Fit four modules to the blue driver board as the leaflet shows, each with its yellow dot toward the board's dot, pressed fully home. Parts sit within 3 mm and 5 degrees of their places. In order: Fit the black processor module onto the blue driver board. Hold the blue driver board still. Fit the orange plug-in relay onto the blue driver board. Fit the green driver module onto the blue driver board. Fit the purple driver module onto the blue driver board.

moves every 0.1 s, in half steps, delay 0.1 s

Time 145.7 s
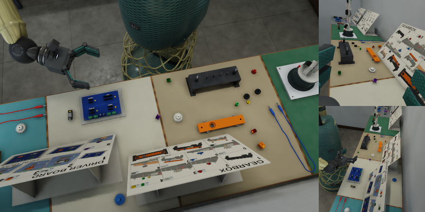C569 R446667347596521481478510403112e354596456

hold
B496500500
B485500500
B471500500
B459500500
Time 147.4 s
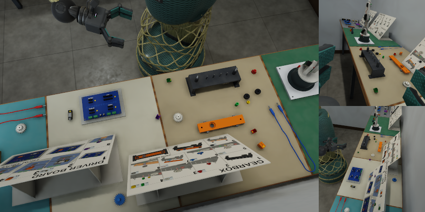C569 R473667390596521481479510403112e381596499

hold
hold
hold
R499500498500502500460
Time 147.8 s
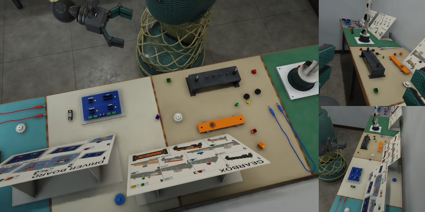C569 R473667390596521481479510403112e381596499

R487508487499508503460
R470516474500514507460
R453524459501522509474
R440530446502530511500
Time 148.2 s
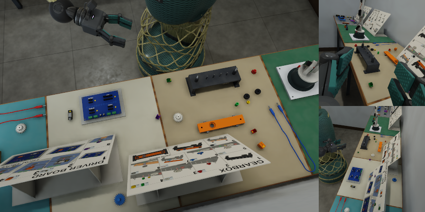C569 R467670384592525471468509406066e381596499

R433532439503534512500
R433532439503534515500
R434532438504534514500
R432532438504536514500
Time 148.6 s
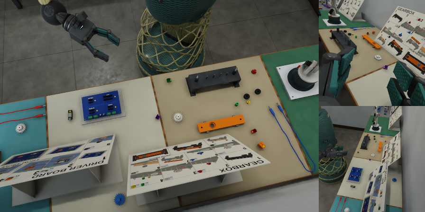C569 R450678369578535448443507418066e381595499

R430534436506536513500
R433532436506534513500
R432534435508534512500
R432534435508536512500
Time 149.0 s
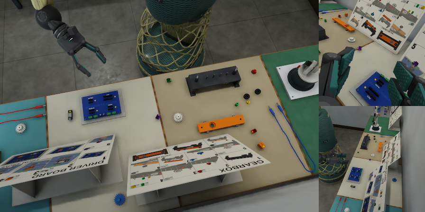C569 R435685355560544433424505435066e383595494

R432536435508536512500
R431536433509536511500
R432538435511536509500
R432540435511536509500
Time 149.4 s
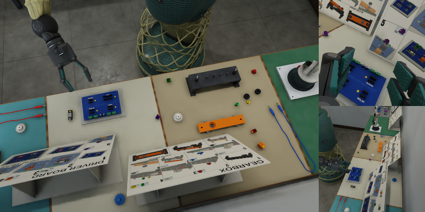C569 R420693341538553424410503457066e386596485

R432544435511534509500
R434546438510534508500
R449546450509530506500
R461540464508524504500
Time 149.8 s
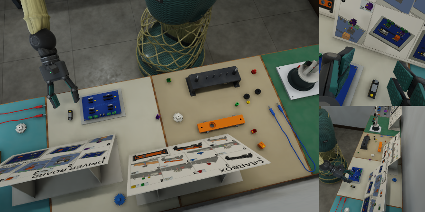C569 R409702329520559422403501476066e391599473

R476532478505518504500
R488524486502512503500
R495514496
R499504498
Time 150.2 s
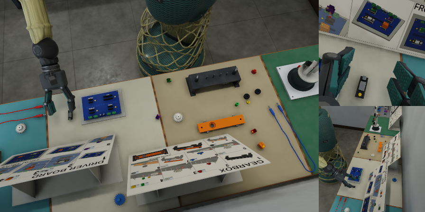C569 R405707326512561422401500485066e389604469

hold
hold
R505516497502502499470
R508530494
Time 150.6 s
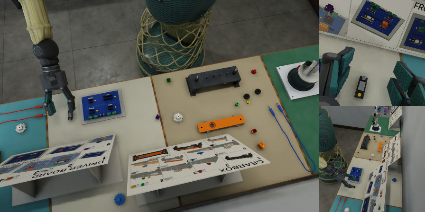C569 R406709326511562422401500486058e388605469

R507536493
R502536496500502500500
R504532499
R503526501
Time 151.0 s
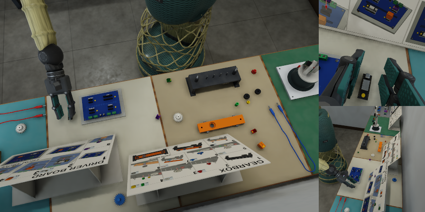C569 R406717325510562422401500487036e380615468

R500520500
R500514500
hold
hold
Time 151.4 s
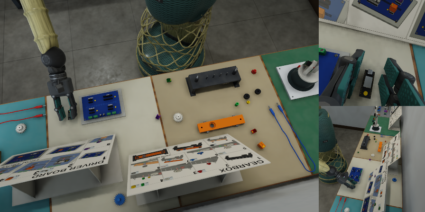C569 R406720325510562422401500487036e377620468

hold
hold
R502500499500500500464
hold
hold
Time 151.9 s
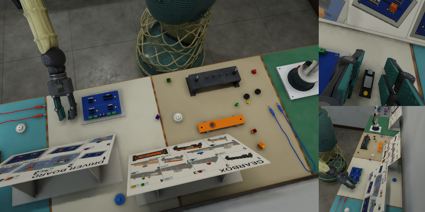C569 R406720325511562422401500487032e377620468

hold
hold
hold
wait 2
R502480503500502500500
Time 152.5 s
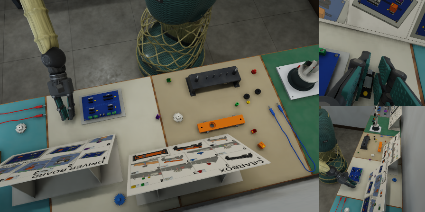C569 R406720325511562422401500487017e377620468

R508462504500506500500
R517458508501518502500
R527466511501530502500
R526474514500536500500
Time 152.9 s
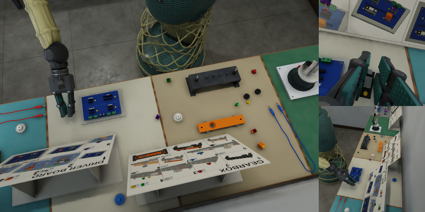C569 R410712327500562422400500500017e377617471

R529478514498536501500
R532482515499536503500
R534484515501536502500
R533486517500536500500
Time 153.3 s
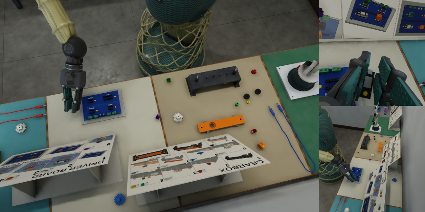C569 R417707331477562425405500530017e379617468

R534488518500536500500
R533492517501536502500
R534492515501536502500
R537492516501536502500
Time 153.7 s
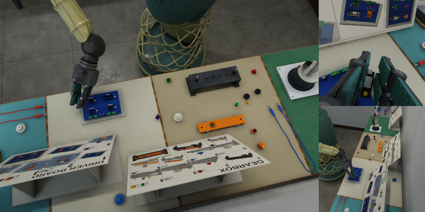C569 R423705334460562432414500551017e388613461

R536494517500536500500
R534496515500536500500
R534496515501536502500
R536498517501536502500
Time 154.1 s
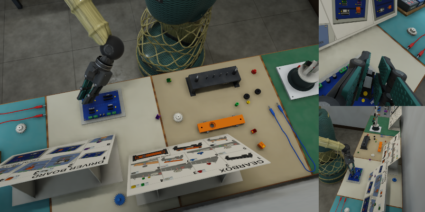C569 R431704338441561447433500574017e400609452

R536500517501536502500
R536502517503536501500
R536506517502536499500
R534510515500536500500
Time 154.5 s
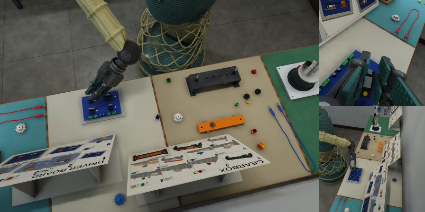C569 R438704342431562462452500588017e411609443

R532516515501536502500
R525518512501530502500
R517516508500524500500
R508514504500518500500
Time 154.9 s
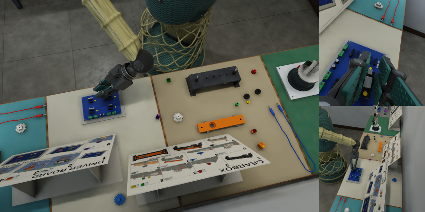C569 R444708345424562480475500597017e420611436

R503512501500510500500
R503506501500504500500
R500500500500502500500
R500498500
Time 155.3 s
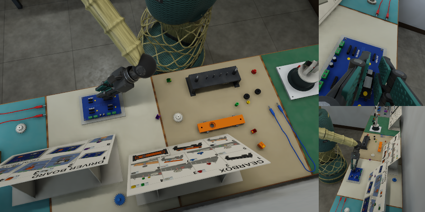C569 R444709345423561483478500598017e422613434

hold
R500500500
R503508501
R503516501499502498500
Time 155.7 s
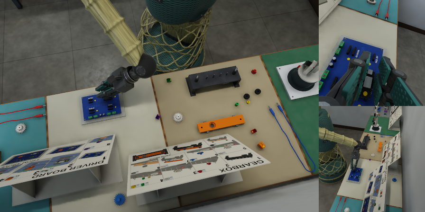C569 R444710345423562483478500598017e422613434

R502518499
R500514500
R501512502
R503512501
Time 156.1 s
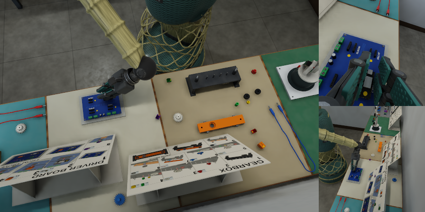C569 R444713345423562483479500598017e422615432

R503508501
R504504499
R500504500
R494506499
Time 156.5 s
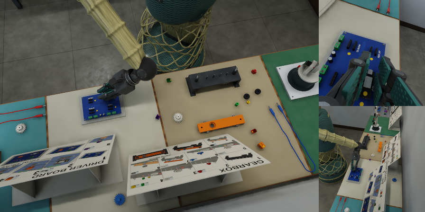C569 R444714345423562483479500598017e422615432

hold
R497506499
R500512500
R502516499
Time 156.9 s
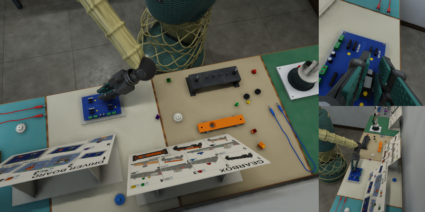C569 R444714345423562483479501598017e422616432

R502520499
R500522500
R500518500
hold
hold
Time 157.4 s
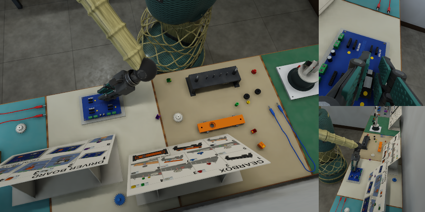C569 R444715345423561483479501598017e422616431

R500510500e492510498
R500504500502500499513
R500502500
hold
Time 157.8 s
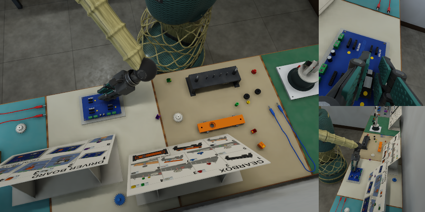C569 R444716345423562483479500598030e422617431

hold
hold
hold
hold
R500482500
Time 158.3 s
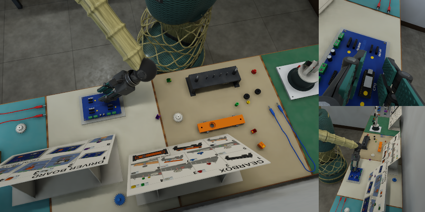C569 R444716345423562483479500598030e421617431

R500462500
R498442508
R496432519
R494440523
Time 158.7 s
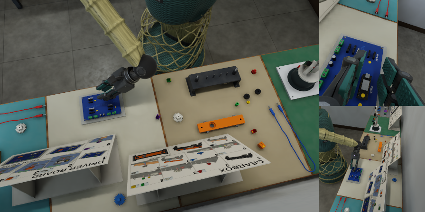C569 R444706346423562483479500598030e420611436

R496460522
R498482511
R499494503
hold
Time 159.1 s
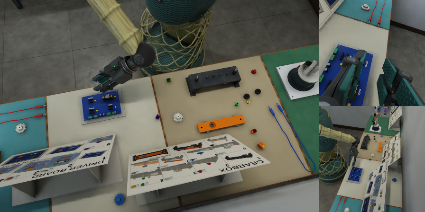C569 R443699350423562483479500598030e419607440

hold
B499500502
B500500509
B500500520
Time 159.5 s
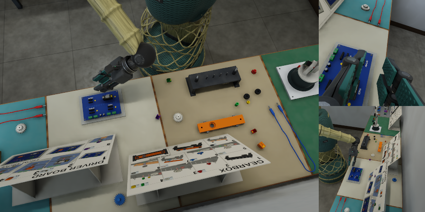C569 R445699349423562483478500598030e420607439

B500500531
R503500498 B500500541
R503500498500498500500 B500500550
B500500558
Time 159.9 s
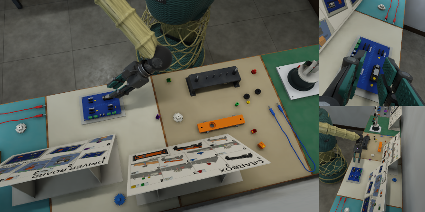C569 R466699340426562473466500594030e430607427

R503498501 B500500565
R503498501 B500500571
B500500575
B500500577
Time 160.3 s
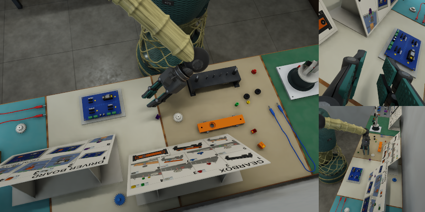C569 R510699331435562456444500583030e451607409

B500500579
B500500579
B500500577
B500500574
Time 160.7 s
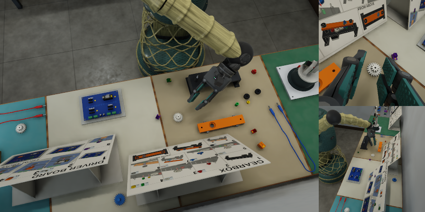C569 R549699331445562444428500570030e479607394

B500500570
B500500564
B500500556
B500500548
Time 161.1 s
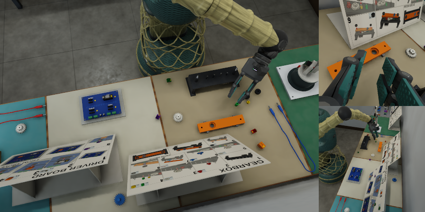C569 R585699339457562434416500555030e504607387

B500500539
R497500499 B500500529
B500500519
B500500509
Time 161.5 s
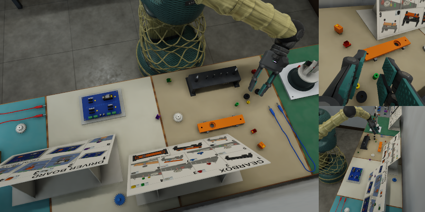C569 R602699346464562430411500546030e516607385

R497500499
hold
hold
hold
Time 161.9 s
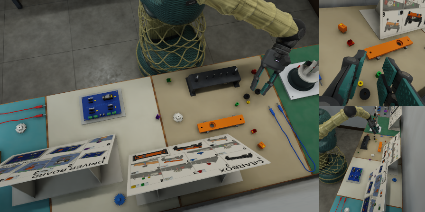C569 R601699345464562430411500546030e516607385

R500494483500504500512
R499488460500508500500
R497490435498512501500
R494498420498516501500
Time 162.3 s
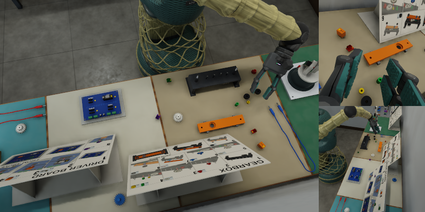C569 R601697337460562432414500551042e517609384

R499510412498516501500
R503522411498516501500
R508530415497516502500
R512532415497516502500
